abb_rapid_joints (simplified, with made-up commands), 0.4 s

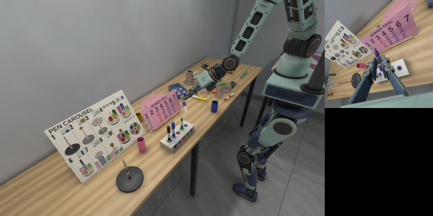R joints -67 31 -10 127 49 -25 20, 405 418 996, 64 33 -70, -4 -89 -46, 13. Torso joints 431. Base. Camera -34 1035 1491, 57 -57 -60, -74 -66 -8
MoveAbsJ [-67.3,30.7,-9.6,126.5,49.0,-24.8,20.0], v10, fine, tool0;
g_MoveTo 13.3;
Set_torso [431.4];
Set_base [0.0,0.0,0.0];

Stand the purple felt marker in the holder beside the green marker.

MoveAbsJ [-72.3,38.9,-9.8,128.9,43.7,-38.0,16.2], v150, fine, tool0;
g_MoveTo 0.5;
Set_base [0.0,0.1,0.0];
